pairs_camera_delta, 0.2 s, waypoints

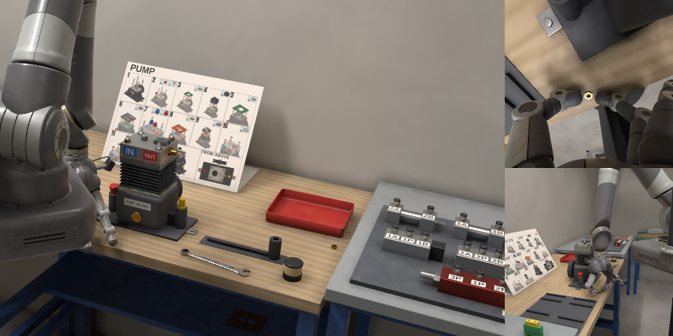R -416 136 1667, -9 92 38, 63 35 -69, 20, tips 0 -23 158, 30 125 157, 0 20 160, -30 124 157. Base. Camera 1596, 9 -92 -39

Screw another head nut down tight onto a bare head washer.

position x=+0 y=+0 z=+0 grip=-10 thumb thumb_x=+0 thumb_y=+5 thumb_z=+0 index index_x=+0 index_y=+0 index_z=+0 middle middle_x=+0 middle_y=-5 middle_z=+0 ring ring_x=+0 ring_y=+1 ring_z=+0 | base forward=+0 left=+0 turn_left=+0.0
